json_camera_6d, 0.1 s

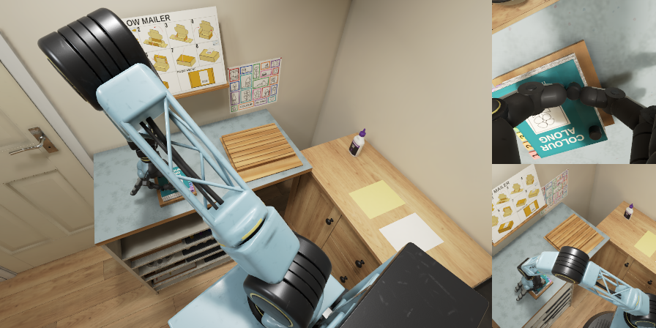R -350 101 1011, 1 70 71, -100 -3 5, 13, tips 0 -20 158, 30 112 168, 0 16 159, -30 107 170. Camera 906, 0 -65 -76
{"arm": {"position": [-0.350, 0.101, 1.011], "rotation": [-0.051, 0.709, -0.703, -0.999, -0.026, 0.046], "gripper": 0.013, "thumb": [0.000, -0.020, 0.158], "index": [0.030, 0.112, 0.168], "middle": [0.000, 0.016, 0.159], "ring": [-0.030, 0.107, 0.170]}}

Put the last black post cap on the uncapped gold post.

{"arm": {"position": [-0.350, 0.104, 1.015], "rotation": [-0.051, 0.713, -0.700, -0.999, -0.027, 0.045], "gripper": 0.000, "thumb": [0.000, -0.018, 0.157], "index": [0.030, 0.114, 0.166], "middle": [0.000, 0.013, 0.157], "ring": [-0.030, 0.107, 0.170]}}
